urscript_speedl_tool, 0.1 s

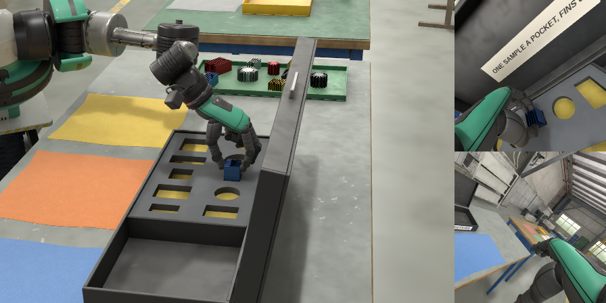R -651 404 1146, 17 90 -39, 35 -43 -83, 96, tips 15 -12 123, 21 106 124, 4 106 125, -13 107 122, -28 104 102. L 0 641 1220, 2 100 2, -100 2 10, 25, tips 15 -31 124, 23 -70 125, 6 -72 124, -10 -43 56, -22 -42 50. Base. Camera 719, -1 45 89, 100 1 0

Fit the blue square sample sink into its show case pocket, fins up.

speedl(in_tool([0.000, 0.000, 0.000, 0.00, 0.00, 0.00]), a=5) # right
rq_move(0) # right
set_thumb([0.000, 0.000, 0.000]) # right
set_index([0.000, 0.000, 0.000]) # right
set_middle([0.000, 0.000, 0.000]) # right
set_ring([0.000, 0.000, 0.000]) # right
set_little([0.000, 0.000, 0.000]) # right
speedl(in_tool([0.000, 0.001, 0.014, 0.00, 0.00, 0.00]), a=5) # left
rq_move(228) # left
set_thumb([0.000, 0.000, 0.000]) # left
set_index([0.000, 0.000, 0.000]) # left
set_middle([0.000, 0.000, 0.000]) # left
set_ring([0.000, 0.000, 0.000]) # left
set_little([0.000, 0.000, 0.000]) # left
set_base([0.000, 0.000, 0.00])
